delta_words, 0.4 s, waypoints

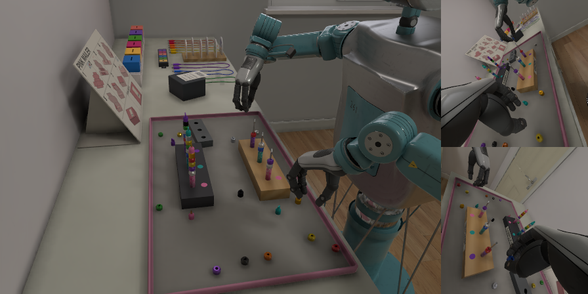R 85 396 849, 0 100 0, -60 0 -80, 8, tips 16 36 124, 24 59 125, 7 60 125. L 201 442 513, 0 100 0, 72 0 -70, 26, tips 15 -26 124, 24 -67 126, 6 -68 125. Base. Camera 547, 1 54 84, 100 -3 0

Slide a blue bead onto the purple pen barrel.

R right 19 up 6 near 40 ccw 7 close 8t500511496i499494498m500494497 L right 10 down 47 near 30 cw 1 open 1t500500500i500500500m500500500 B500500500
